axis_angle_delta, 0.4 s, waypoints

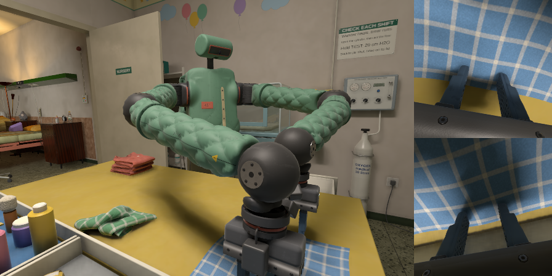R 1075 -168 837, 9 -9 -99, 70 71 0, 41. L 920 -13 836, 2 -2 -100, -70 -71 0, 39. Base. Camera 1330 -298 1143, -97 20 -16, 21 98 -2

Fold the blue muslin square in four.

right position: -0.1 0.0 0.1; rotation: -0.31 -0.91 0.29 0.1
left position: 0.0 0.0 0.0; rotation: 0.16 -0.97 0.19 0.1
base: 0.0 0.0 0.0
